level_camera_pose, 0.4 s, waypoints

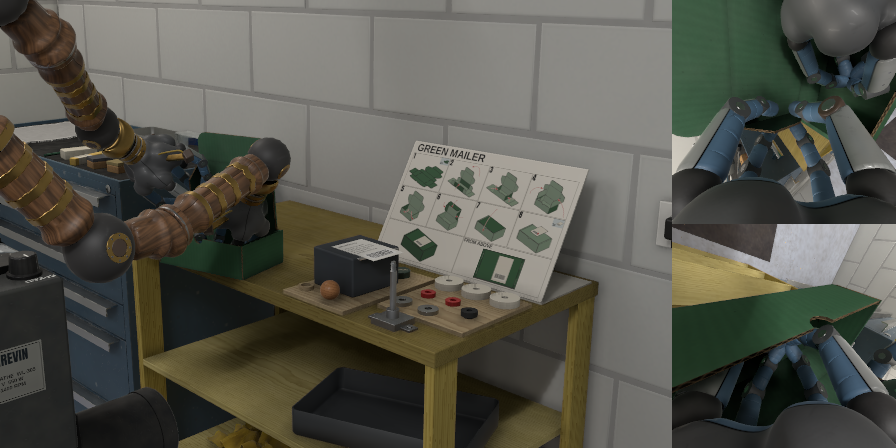R -246 555 1774, -42 79 44, -14 -53 83, 2, tips 0 -9 172, 13 1 175, 1 13 175, -11 2 174. L -298 435 1826, 53 59 61, 44 42 -79, 29, tips 0 23 179, 23 -1 179, -1 -25 180, -24 2 179. Base. Camera 573, 0 27 96, 100 0 0
R438639693458579544486447583002t500500500i500500500m500500500r500500500 L426609707553559561544542421029t500500500i500500500m500500500r500500500 B500500500

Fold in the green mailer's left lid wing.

R438640694457579544486447583007t500493505i499499500m499498499r500498500 L426608705554560559540544420026i500501500m502503499r501502499
